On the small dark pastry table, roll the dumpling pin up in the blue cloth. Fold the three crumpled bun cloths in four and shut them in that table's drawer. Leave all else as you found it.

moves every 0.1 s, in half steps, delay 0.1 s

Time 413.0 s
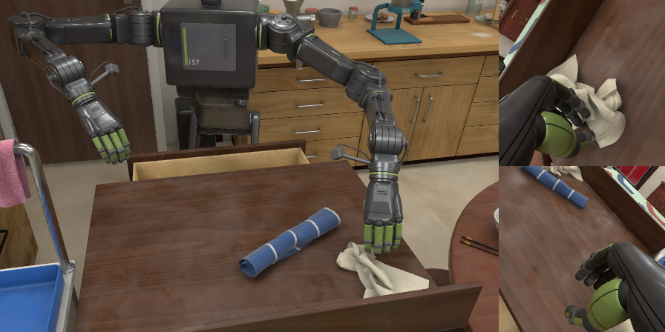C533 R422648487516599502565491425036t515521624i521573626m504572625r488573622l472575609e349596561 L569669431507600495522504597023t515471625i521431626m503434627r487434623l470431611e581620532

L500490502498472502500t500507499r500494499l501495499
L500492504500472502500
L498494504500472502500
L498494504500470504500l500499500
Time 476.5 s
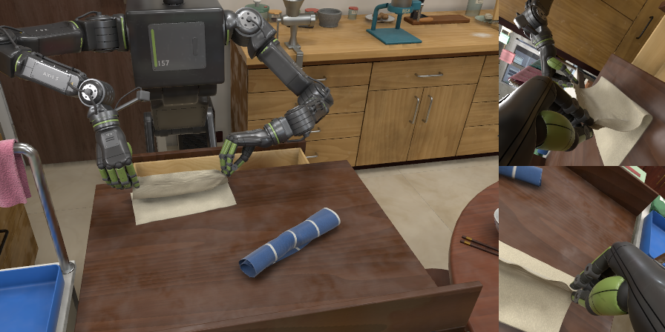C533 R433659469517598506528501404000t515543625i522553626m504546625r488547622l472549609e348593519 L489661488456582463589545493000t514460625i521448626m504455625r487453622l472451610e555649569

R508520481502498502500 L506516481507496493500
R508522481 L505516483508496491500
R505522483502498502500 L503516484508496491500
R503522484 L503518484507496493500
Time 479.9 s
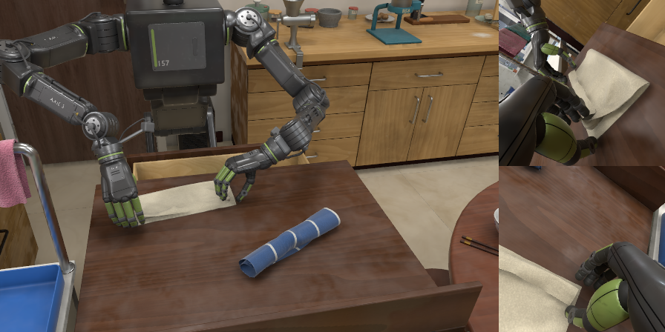C533 R436673459516598509531504405036t515521624i521572625m504572625r488573621l472575609e356600513 L492672479471592473594532507028t515475625i521432625m504431626r488431622l472429609e550647560

R498486500 L505492503503500496500
R496478499 L508488502503498495500
R496472499 L510486502504498493500
R494466499500498500500 L510484502504498493500
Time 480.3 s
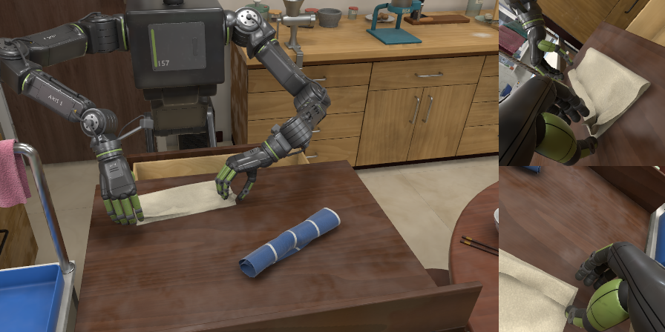C533 R435670459516598509531503405036t515521624i521572625m504572625r488573621l472575609e356599513 L493671479474593475595529508028t515475625i521432625m504431626r488431622l472429609e551645560

R492464500498496500500 L509482504505498495500
R487464502498494500500 L509478504505498495500
R483466503498492500500 L507476504505498495500
R481466502496490499500 L506478501505498495500
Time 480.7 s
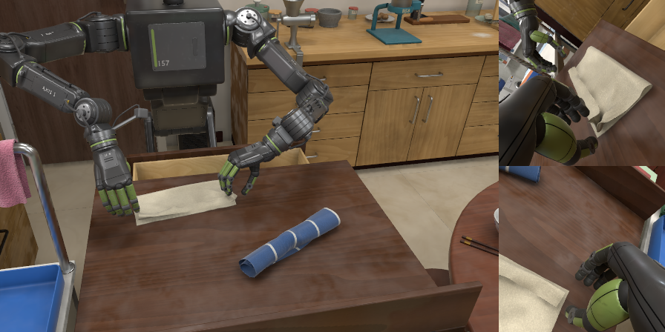C533 R433663458516598508534502406036t515521624i521572625m504572625r488573621l472575609e353596515 L495667479478595478596525511028t515475625i521432625m504431626r488431622l472429609e552642559

R481468502496490499500 L504478501503498495500
R479470502496492499500 L502480502503498495500
R479472504498492500500 L500480502503498495500
R478474506498490500500 L496480501505498495500
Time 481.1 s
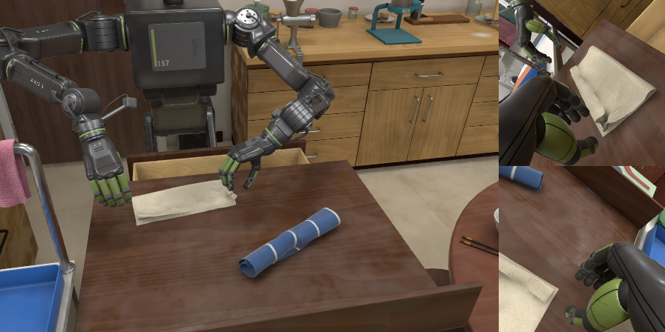C533 R429657459516599506540500408036t515521624i521572625m504572625r488573621l472575609e349594518 L496663479482596480597521513028t515475625i521432625m504431626r488431622l472429609e553640557

R478474508496490497500e478490518 L493482503
R478476510496490497500 L491482502503498496500e502484490
R475476513496490497500 L489484502503496495500
R475476515496488497500 L487482502503496495500
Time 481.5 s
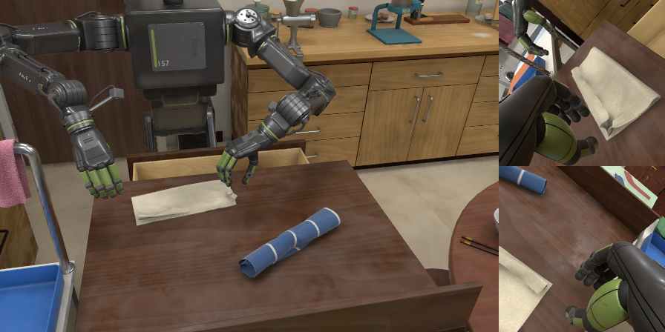C533 R424652460517598505547497412036t515521624i521572625m504572625r488573621l472575609e344592522 L495660479486597483597517515028t515475625i521432625m504431626r488431622l472429609e553637555

R474478517496488497500 L483484503503498496500
R474478517498490500500 L481484502503498496500
R472480519498490500500 L479484502503498496500
R474482519496490497500 L479486502503498496500
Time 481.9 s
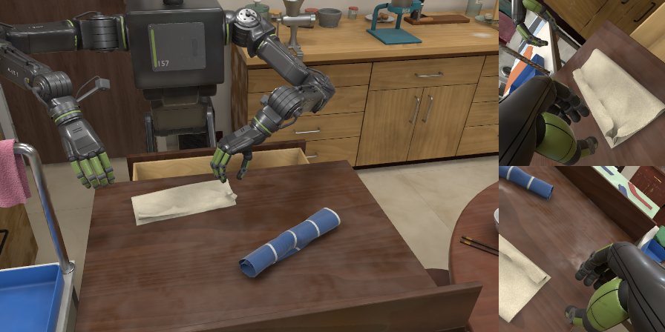C533 R418648463518598504554494416036t515521624i521572625m504572625r488573621l472575609e338592528 L491657479489598485598513518028t515475625i521432625m504431626r488431622l472429609e552634552

R476486520496492497500 L479488502503498496500
R481488515498494500500 L483490503
R485492511500494500500 L489492502500498498500
L495496503
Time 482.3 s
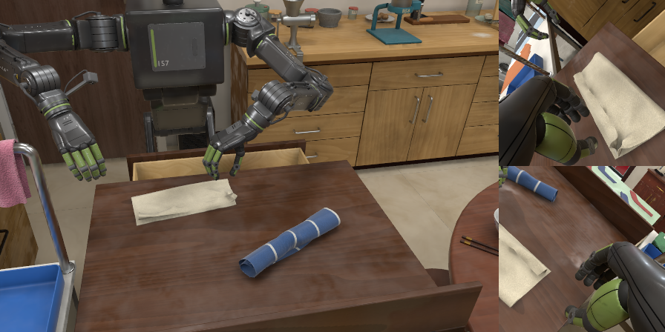C533 R413645466519598503558492419036t515521624i521572625m504572625r488573621l472575609e332594533 L487655480492599486598511519028t515475625i521432625m504431626r488431622l472429609e550633550

hold
L502498502
R502496502
hold
hold
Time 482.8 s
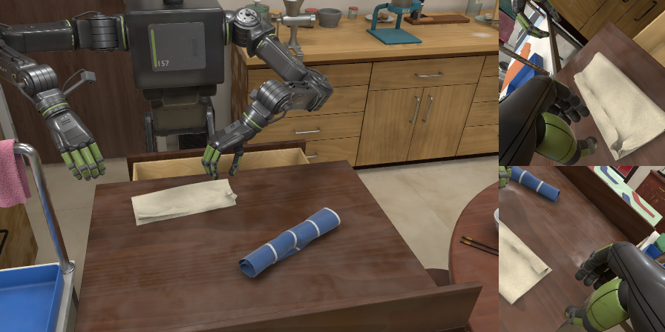C533 R413645467519598504559492420036t515521624i521572625m504572625r488573621l472575609e332594534 L487655480492599486598510520028t515475625i521432625m504431626r488431622l472429609e549633549

R504500501500502500500t500498500i500502500m500502500r500502500l500502500 L502498502500494500500t500496500i500501500m500501500r500502500l500502500
R508502500 L502498502502488500500t500492498i500503499m500502499
R515506499500504502500 L502500502504482501500t500497500i500501500m500501500
R516506499500506502500 L504502501504478501500t500501500m500501500
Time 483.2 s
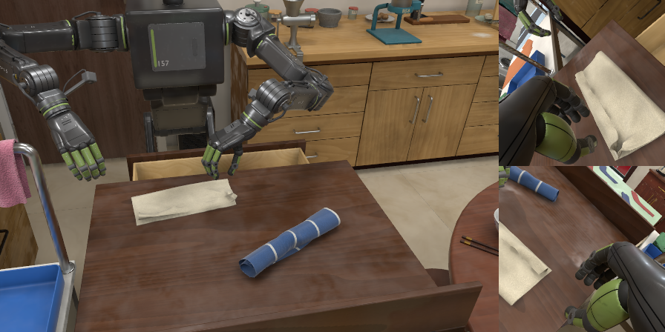C533 R413645466519598504559492419039t515520624i521574625m504574625r488574622l472576609e332594533 L487655480493599487597510524024t515472624i521433625m504432625r488433622l472430609e550633550

R519508498500506502500 L504502501504472501500i500500501
R519510498500506502500 L504502503504468501500
R521510496500506502500 L504502503504468501500
R521510496500506502500 L504502503506470501500
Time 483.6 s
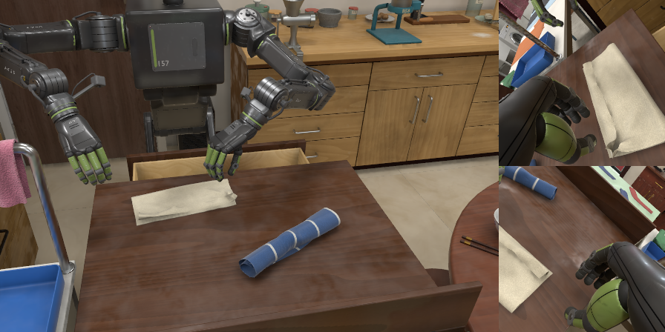C533 R417648465517598503555493417040t515519624i521574625m504574625r488575622l472576609e335593530 L487656480495599489590510543024t515472624i521434626m504433625r488433622l472431609e552634552

R521510496500508502500 L504502501505468503500
R519510498502508502500e520494482 L504504501506468501500
R521510498502506502500e520490484 L504504503504468501500
R519510498500506502500 L504502503504468501500
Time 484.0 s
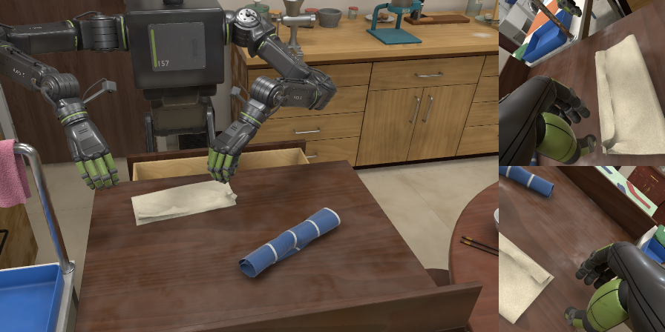C533 R421650464516599503551494414040t515519624i521574625m504574625r488575622l472576609e339593527 L488657479496600492577508563024t515472624i521434626m504433625r488433622l472431609e553634554

R519510498500508502500 L504504503506468501500
R521510498500508502500 L502502500506468501500
R519512498500506502500 L502504500504470503500
R519512498500506502500 L504504501504470503500e500500502
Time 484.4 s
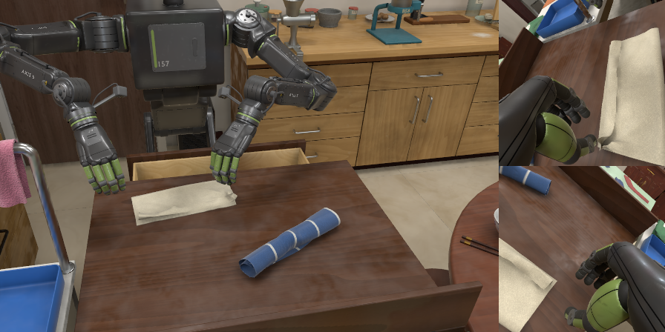C533 R425653463515599503546495412040t515519624i521574625m504574625r488575622l472576609e343592523 L489658480497600495560506580024t515472624i521434626m504433625r488433622l472431609e553635554

R519512498500506500500 L505504503504468503500
R519512498502506500500 L504504503503468505500
R519514498502506502500 L502506502503468505500
R518512500500506502500 L502504500503468505500
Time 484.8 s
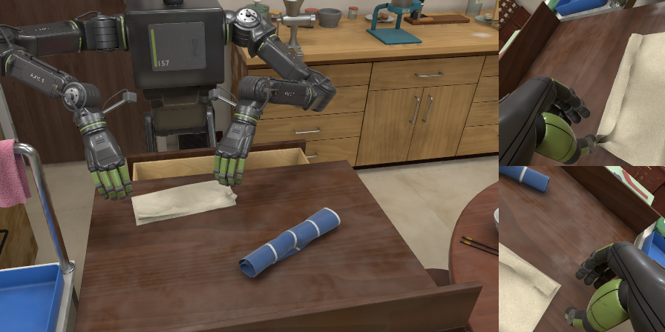C533 R429656462514599503542496410040t515519624i521574625m504574625r488575622l472576609e346592520 L489659480495600497539505592024t515472624i521434626m504433625r488433622l472431609e553636555

R518512500500506502500 L504504501503468505500
R518512500502506502500 L504506501501468504500
R519514498502506502500 L504506503501468504500
R518514500500506500500 L504508503503468505500
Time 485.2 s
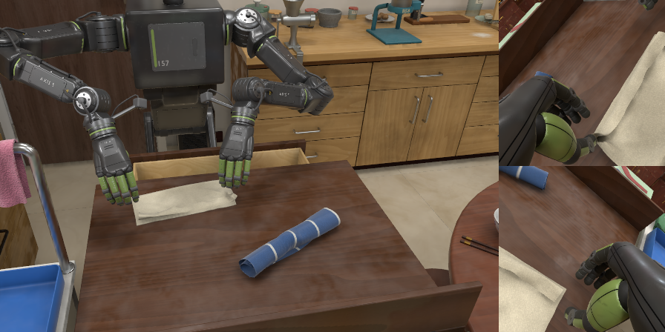C533 R433660462513599503538498408040t515519624i521574625m504574625r488575622l472576609e351593517 L490661479492600497516504599024t515472624i521434626m504433625r488433622l472431609e551639554

R516514499500506500500 L504506501503468505500
R516514499500506500500 L504506501504470503500
R515512499500506502500 L504506503504472503500
R514510501502506502500 L502508502502474502500
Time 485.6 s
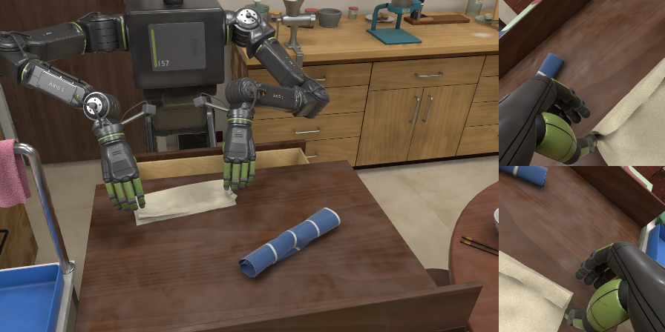C533 R437663461513599503534499406040t515519624i521574625m504574625r488575622l472576609e355595514 L491663479490599497492502600024t515472624i521434626m504433625r488433622l472431609e548641554

R512508500 L502504502502480502500
R508506502500502500500 L502502502502486502500
R504502501
L502500502500498500500
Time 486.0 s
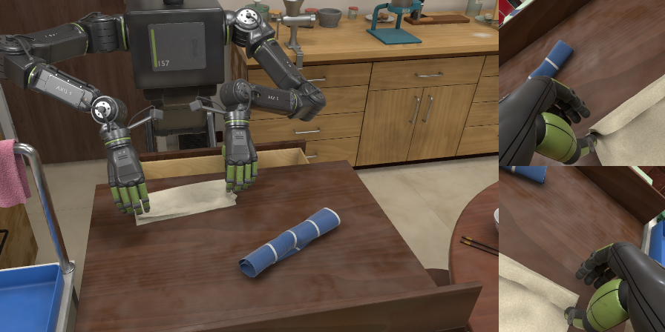C533 R439666461512599503531500405040t515519624i521574625m504574625r488575622l472576609e358596512 L491664479488599497477500597024t515472624i521434626m504433625r488433622l472431609e545643553

hold
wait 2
L500498500
L500500500
L500504502
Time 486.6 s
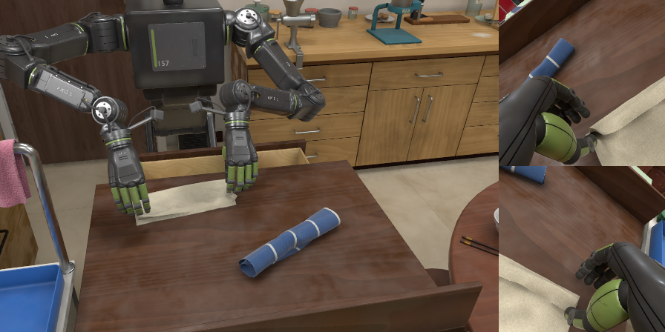C533 R439666461512599503531500405040t515519624i521574625m504574625r488575622l472576609e358597512 L491664479488599497476500597024t515472624i521434626m504433625r488433622l472431609e545643553

L500508502
L500510502
L500510502
L500510502
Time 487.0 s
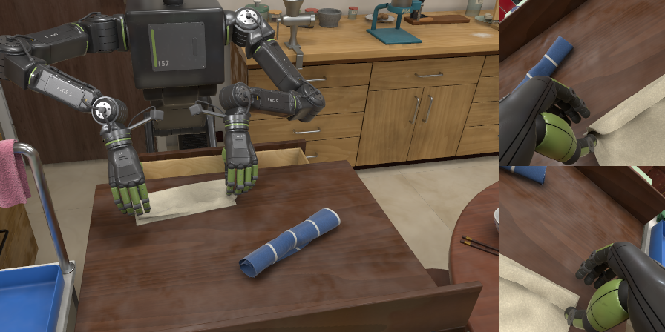C533 R439666461512599503531500405040t515519624i521574625m504574625r488575622l472576609e358597512 L491667479488599497476500597024t515472624i521434626m504433625r488433622l472431609e545644553

L500510502
L500510502e504498501
L502508502
L502508502
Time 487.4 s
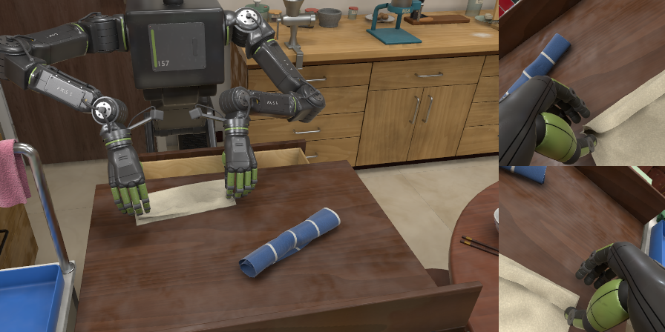C533 R439666461512599503531500405040t515519624i521574625m504574625r488575622l472576609e358597512 L491669479488599497476500597024t515472624i521434626m504433625r488433622l472431609e545645554

L500510502
L500510500
L500508500
L500506502
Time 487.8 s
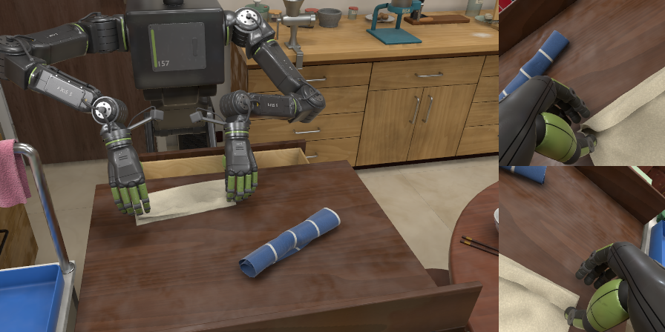C533 R439666461512599503531500405040t515519624i521574625m504574625r488575622l472576609e358597512 L491672479488599497476500597024t515472624i521434626m504433625r488433622l472431609e546645555

L500504502
L500502502
hold
hold
